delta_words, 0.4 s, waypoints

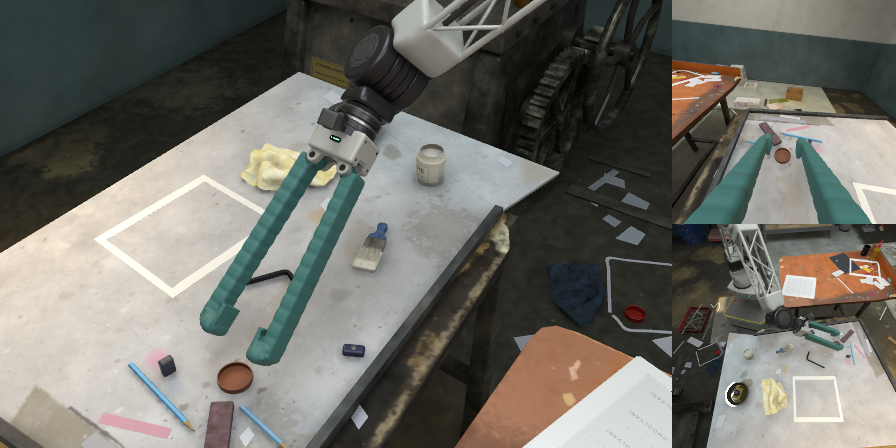R -150 716 643, -50 60 -62, -78 0 63, 62. Camera 793, -2 64 77, 100 3 0

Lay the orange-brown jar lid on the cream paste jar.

R left 13 down 47 near 15
